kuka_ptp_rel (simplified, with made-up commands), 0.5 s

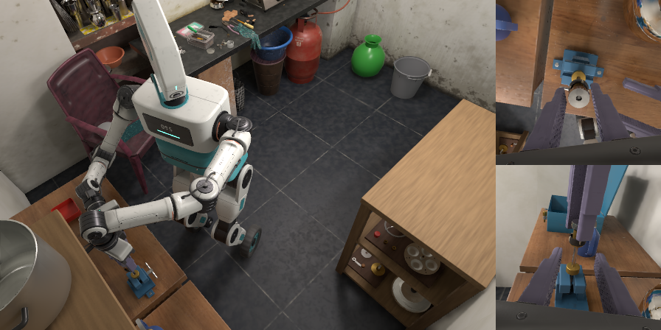R joints 35 22 -34 105 -113 46 -23, 557 48 1005, 46 86 -23, 88 -48 0, 46. L joints 98 12 -78 52 -92 105 39, 587 112 1025, 0 0 -100, -3 -100 0, 36. Torso joints 336. Base. Camera 765 689 2040, -53 -32 -79, -45 89 -5

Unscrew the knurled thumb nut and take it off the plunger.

L: PTP_REL {A1 0.32, A2 -0.01, A3 -0.76, A4 0.14, A5 0.39, A6 -0.32, A7 -63.47}
